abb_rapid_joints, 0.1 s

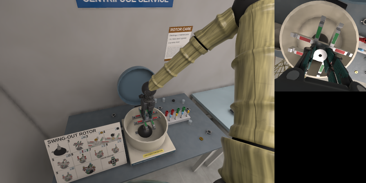R joints 137 29 17 124 -67 -35 -126, 602 -238 243, 0 1 -100, 3 -100 -1, 35. Torso joints 773. Base. Camera 133 -26 854, 75 -23 -62, -29 -96 0
MoveAbsJ [137.3,28.6,17.0,124.0,-66.7,-35.1,-126.2], vmax, fine, tool0;
g_MoveTo 34.9;
Set_torso [773.4];
Set_base [0.0,0.0,0.0];

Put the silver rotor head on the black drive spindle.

MoveAbsJ [136.9,28.3,16.8,124.0,-67.0,-34.6,-125.8], vmax, fine, tool0;
g_MoveTo 23.6;
